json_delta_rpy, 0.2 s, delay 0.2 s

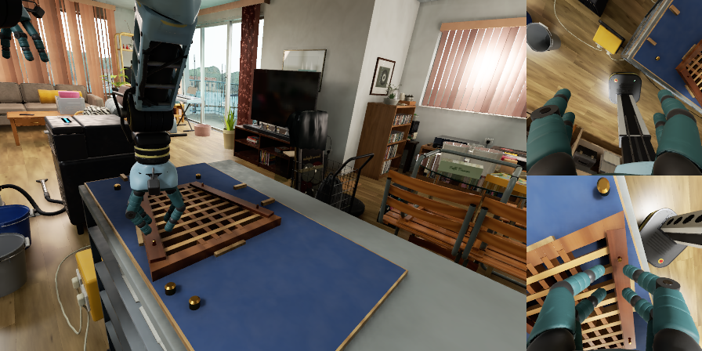R 227 -364 80, 0 0 -100, -59 80 0, 23, tips 19 -20 131, 19 19 131, -19 19 131, -19 -19 131. L 385 144 378, 0 0 -100, 0 -100 0, 112, tips 19 66 131, 19 -66 131, -19 -66 131, -19 66 131. Base. Camera -172 -666 372, 91 21 -35, 25 -97 8

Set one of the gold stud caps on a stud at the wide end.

{"right": {"position": {"x": -25.2, "y": -39.3, "z": 0.3}, "rotation": {"roll": -0.3, "pitch": 0.4, "yaw": -6.1}, "grip": 0.22}}
